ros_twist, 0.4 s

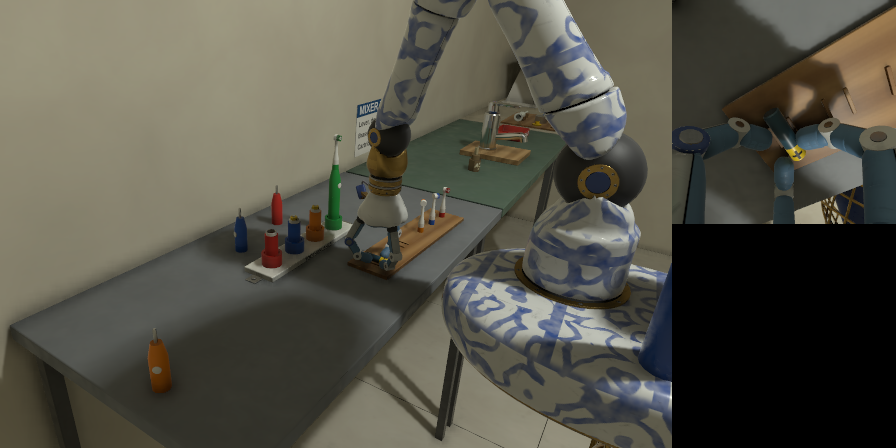R 391 -36 812, 0 0 -100, -91 -42 0, 24, tips 0 -20 132, 18 10 133, -17 10 133. Base. Camera 40 739 1274, 46 -79 -41, -86 -51 4

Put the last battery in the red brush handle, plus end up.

twist: {linear: {x: 0.000, y: 0.000, z: 0.000}, angular: {x: 0.00, y: 0.00, z: 0.00}}
gripper: {position: 0.013}
thumb: {thumb_x: 0.000, thumb_y: 0.009, thumb_z: 0.000}
index: {index_x: -0.003, index_y: 0.000, index_z: 0.000}
middle: {middle_x: 0.011, middle_y: -0.006, middle_z: 0.000}
cmd_vel: {linear: {x: 0.000, y: 0.000}, angular: {z: 0.000}}
